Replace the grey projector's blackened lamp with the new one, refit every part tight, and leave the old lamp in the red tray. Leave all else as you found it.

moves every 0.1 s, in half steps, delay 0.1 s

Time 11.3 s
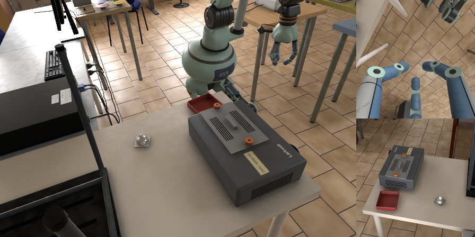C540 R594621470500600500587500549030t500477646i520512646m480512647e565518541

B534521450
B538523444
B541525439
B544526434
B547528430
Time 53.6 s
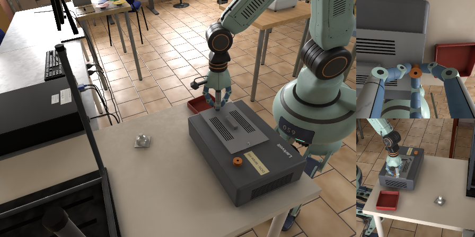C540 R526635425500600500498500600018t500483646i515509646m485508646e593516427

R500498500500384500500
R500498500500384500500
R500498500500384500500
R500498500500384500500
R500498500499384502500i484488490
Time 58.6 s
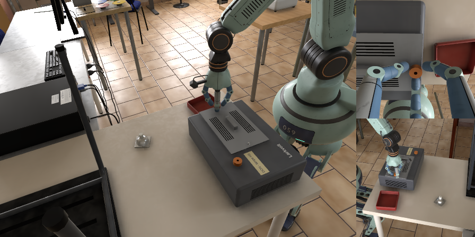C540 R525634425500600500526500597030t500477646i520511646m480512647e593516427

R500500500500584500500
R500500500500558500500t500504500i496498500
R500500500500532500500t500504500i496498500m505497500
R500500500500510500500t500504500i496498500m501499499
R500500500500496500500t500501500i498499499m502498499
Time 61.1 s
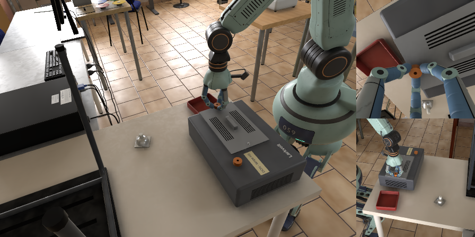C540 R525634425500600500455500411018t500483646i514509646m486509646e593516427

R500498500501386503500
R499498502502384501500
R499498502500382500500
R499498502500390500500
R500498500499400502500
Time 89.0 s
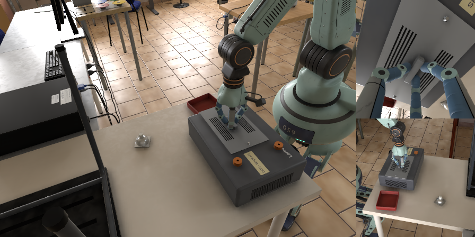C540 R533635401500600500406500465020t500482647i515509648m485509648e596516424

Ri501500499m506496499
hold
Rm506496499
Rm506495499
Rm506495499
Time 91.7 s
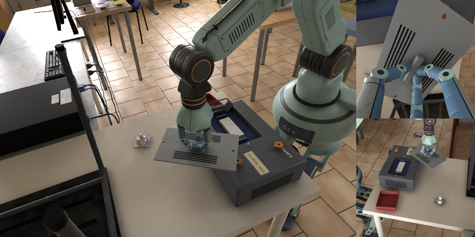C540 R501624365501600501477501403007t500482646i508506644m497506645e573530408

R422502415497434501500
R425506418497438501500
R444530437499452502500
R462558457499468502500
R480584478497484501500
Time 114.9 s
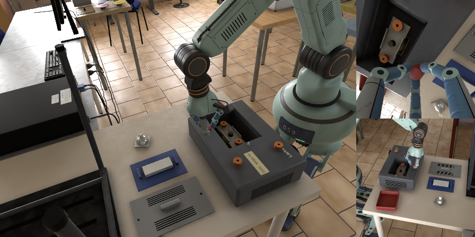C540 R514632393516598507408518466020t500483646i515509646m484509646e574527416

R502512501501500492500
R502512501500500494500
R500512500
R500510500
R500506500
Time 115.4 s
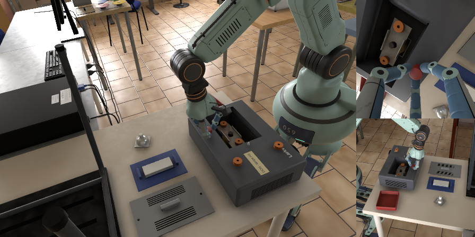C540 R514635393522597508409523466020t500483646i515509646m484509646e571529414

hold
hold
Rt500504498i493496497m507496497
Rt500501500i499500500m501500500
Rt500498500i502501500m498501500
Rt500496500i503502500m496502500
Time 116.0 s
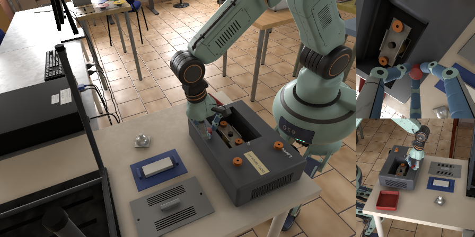C540 R514636393522597508409523466021t500482646i516509646m483510646e570529414

Ri503502500
Rt500497500
Rm498502500
Ri501501500m498502500
Ri501501500
Rm498501501
R500492500
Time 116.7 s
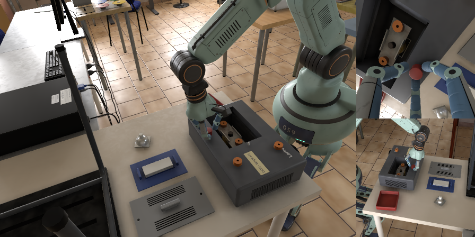C540 R514636393522597508409523466029t500478646i519511646m479512646e570529414

R500480500
R503468499500508500500m501499500
R509460499500524500500m502499500
R517466500500550500500t500499501
R526484499500580500500
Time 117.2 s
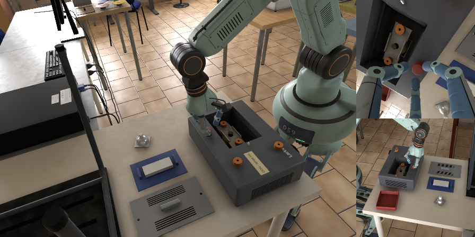C540 R515629393522597506406523473030t500478646i520512646m479512647e573527416

R530496498500600500500
R535500498500606500500
R535500498500606500500
R535500498502606501500
R535500498502606501500
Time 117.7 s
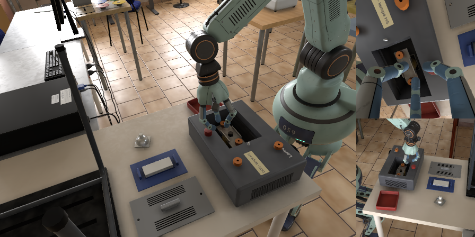C540 R523627392518598487421522557030t500477647i520512646m480511647e584520421

R537500496500608500500
R537498496500608500500
R536500496501604498500
R536504496501602498500
R536510496500604500500
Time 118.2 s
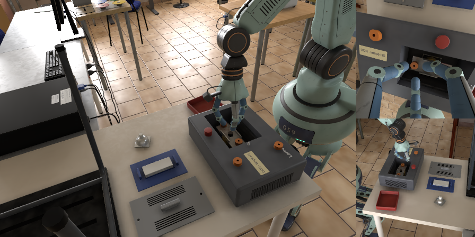C540 R532627391498598479507521598030t500477647i520512646m480511647e600514426

R532526494500590500500
R521550495501564498500
R510560497501538498500
R503550499
R502530501
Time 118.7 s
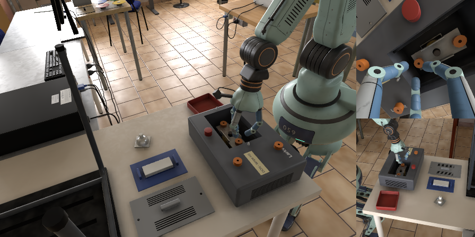C540 R539637390485598486569520570030t500477647i520512646m480511647e603513426

hold
R500502500
hold
hold
R499510502
R499522502t500506499i497497500m504498500
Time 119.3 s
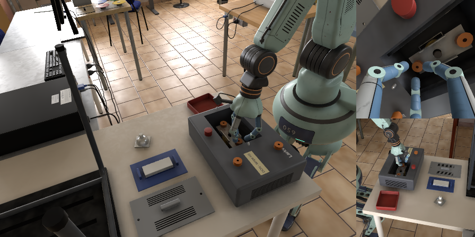C540 R539641390485598486569520569030t500477647i520512646m480511647e600514425

R500526500
R500522500t500506500i496498500m505497500
R500514500t500504500i496498500m505497500
Rt500499500i496498500m501500500
R500502500500494500500t500503499i498499500m503498499
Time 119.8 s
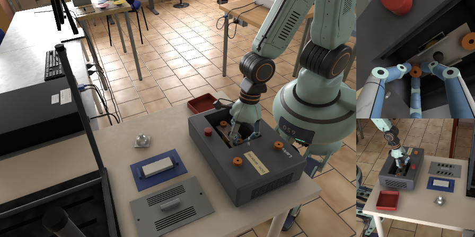C540 R539646390485598486569520569021t500482647i517510647m484510647e596516422

R500500500500480500500t500507497i494496497m508495496
R497500501500454500500t500511495i489494494m513492493
R497500501500426500500t500509496i491494495m510494494
R497500501500404500500i493494495
R496500501500390500500t500509496i492493495m510494494
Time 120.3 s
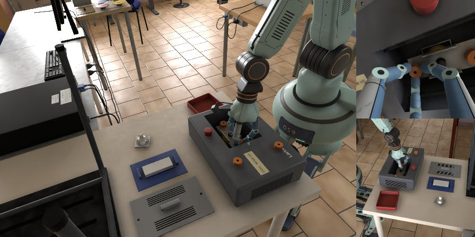C540 R539646390491598482542520588019t500482647i515510646m485509647e594516422

R496500499500384500500t500510496i491492495m512493494
R496500499500382500500t500511495i490492494m513493493
R496500499500382500500t500511495i489491494m514492493
R497500497500384500500
R499500497500390500500
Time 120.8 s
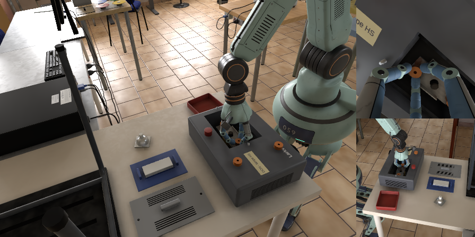C540 R539647390511598483451520585019t500483646i515509646m485509646e585520419

R499500497500400500500
R499500497500420500500
R499500497500446500500t500509496i491493495m509493495
Rt500503499i497498499m503498499
R500500500500508500500t500499500i501501500m499501500
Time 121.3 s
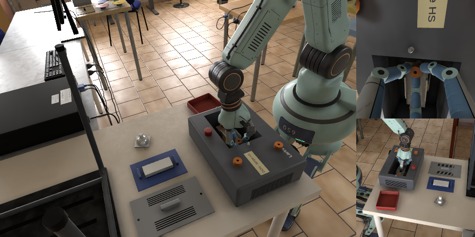C540 R538647390521598499403521510019t500483646i515509646m485509646e581523416

R499498502500540500500t500497500i503502500m498502500
R501494503500568500500t500496500i504502500m497502500
R503492503500590500500
R501492503499606502500i501501500
R503494503499614502500i501500500m498500500
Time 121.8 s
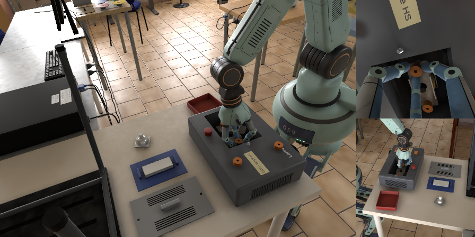C540 R538645390518598490417520552027t500478647i519511646m482511647e584521418

R503496503500616500500t500499500
R504500501500616500500
R504502499500614500500
R504504499500610500500
R503506499499602502500t500504500i498499500m504498500
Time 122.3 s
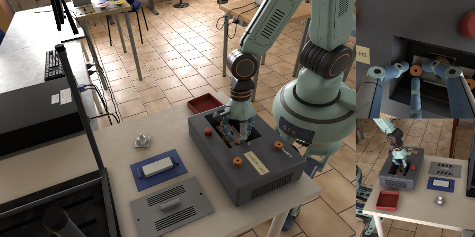C540 R539645390498598480508520598029t500477647i519511646m480511647e593517422

R503508499499584502500t500506500i496498500m505497500
R503506499500562500500
R500504500500536500500t500506500i496498501m505497500
R500502500500514500500t500501499i499499500m501499499
R500500500500498500500t500505498i495497498m506496497
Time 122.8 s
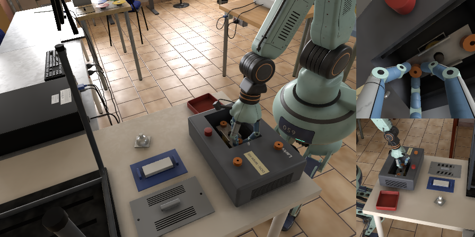C540 R539646390485598486568521570022t500481647i517510647m484509647e596516422

R500502500500486500500t500509495i490495494m511493493
R499502502500460500500t500513494i486493492m515491492
R497500501501430498500
R497500501501406498500i488493494m514493493
R497500501500390500500
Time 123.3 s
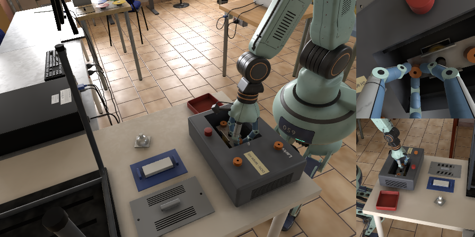C540 R539647390490598482545520587019t500482647i515509646m485508646e594516422

R497498501500384500500
R496500499500384500500
R496500499500384500500
R496500499500384500500
R499500497500390500500
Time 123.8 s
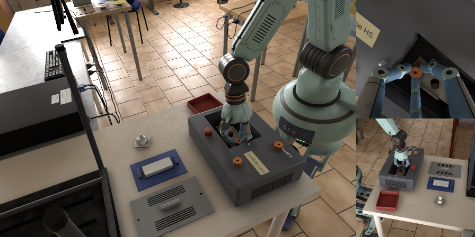C540 R539646390512598484445520581019t500483647i515509646m485509646e586520420

R499500497500396500500
R499500497500416500500
R499500497500440500500
R498500499500466500500
R500500500498488499500
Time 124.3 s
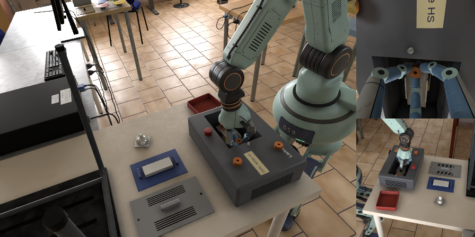C540 R539647389520598499403520511019t500483647i515509646m485509646e581523416

hold
R500500500500500500500
hold
Rt500509496i490494495m512493494
R498500499500506500500t500504499i496498498m505497498
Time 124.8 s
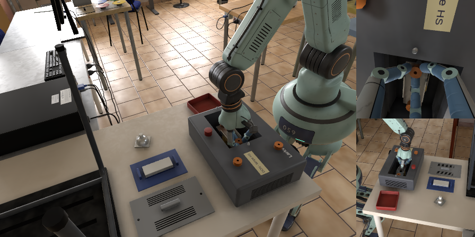C540 R539647389521598499402521505019t500483647i515509646m485509646e581523416

R497500501500514500500t500499500i501500500m499500500
R499498502500536500500t500497500i502502500m498501500
R499496502500562500500t500496499i503503500m496502500
R501494503500586500500i503502500
R503492503500604500500i502501500
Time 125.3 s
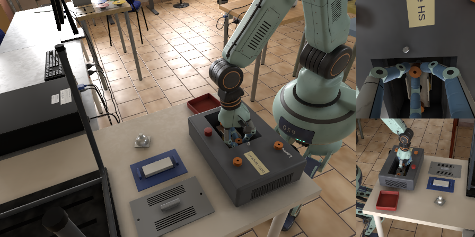C540 R538646390520598494407521532024t500480647i517510646m483510647e582522417

R503492503500614500500t500499500m499501500
R503496503500616500500
R504500501500616500500i501500500
R504502501499614502500
R504504499499612502500
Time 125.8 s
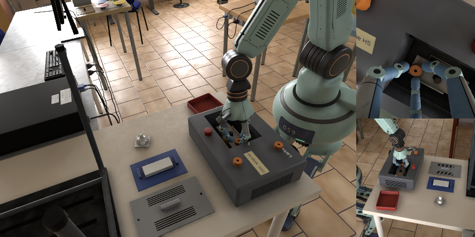C540 R539645390506598481472520594028t500478646i519511646m480511647e590518421

R504506499500604500500t500501500m501499500
R503506499500588500500t500504500i496498500m505497500
R503506499500568500500
R503504499500542500500t500504500m505497500
R501502498500518500500t500499500i496498500m501500499
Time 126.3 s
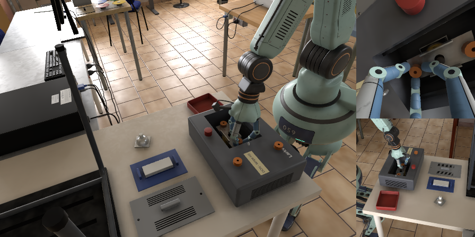C540 R539646390486598485564520574023t500480646i518510646m483510647e596516422

R500500500500500500500t500501500i499500500m502499499
R499500502500488500500t500505498i494497497m507496496
R497502501500464500500t500509496i490494494m512493494
R497502501500436500500i491495496m511494495
R497500501501412498500
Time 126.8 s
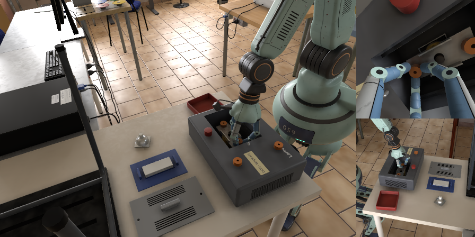C540 R539647390487598484559520578020t500481646i515509646m484508646e595516422

R496500501501394498500t500508497i491494496m512494495
R496500501500386500500t500509496i490493494m513494493
R496500499500382500500t500510496i489493494m515493493
R496500499500384500500
R497500497500384500500
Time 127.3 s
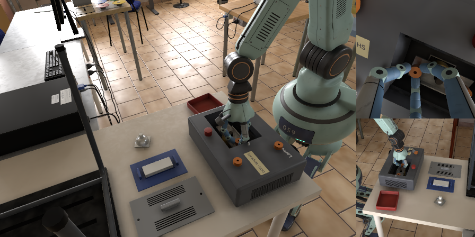C540 R539646390507598481469520593019t500482646i515508646m485508646e588519420

R497500497500388500500
R497500497498394499500
R499502497498412499500
R499502497500434500500
R499500497500464500500t500505498i495497498m507497497
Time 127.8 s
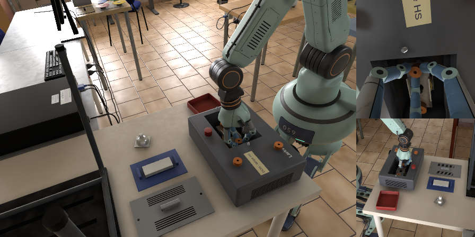C540 R538646390520598495405521523019t500481646i515508646m485508647e582522416

R501500498500494500500t500499500i500501500m499500500
R500500500500526500500t500498500i502501500m498501500
R499498502500556500500t500496500i503502500m497502500
R501494503500584500500
R503492503500604500500t500499500
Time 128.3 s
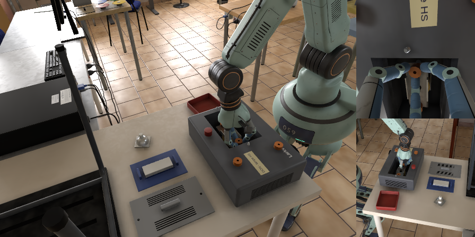C540 R538646390520598495406521528024t500479646i517509646m483510647e582522417

R503492503499612502500
R503494503499614502500m498501500
R503498503500614500500i501501500
R504502501500616500500t500499500
R504504499500612500500i501501500
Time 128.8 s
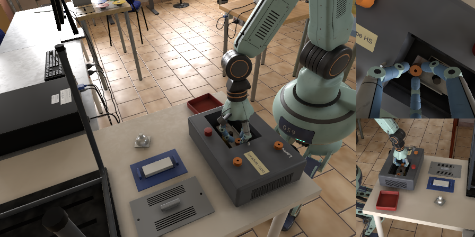C540 R539645390505598480478520595028t500478646i518511646m481511647e590518421

R504506499500608500500
R503506499500592500500t500505500i497498500m505497499
R503506499500570500500t500505500
R503504499500546500500
R503502499500524500500t500499500i496498500m500501500
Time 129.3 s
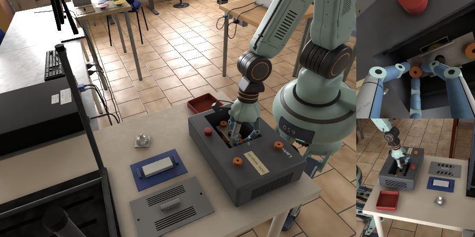C540 R539646390488598484558520579026t500479646i518511646m482511647e595516422

R500502500500504500500m499501500
R499500502500490500500t500503499i498499499m502499499
R497500501500470500500t500507498i494497497m507495497
R497500501500442500500i495497497m507496497
R497500501500416500500i495496497m507496497
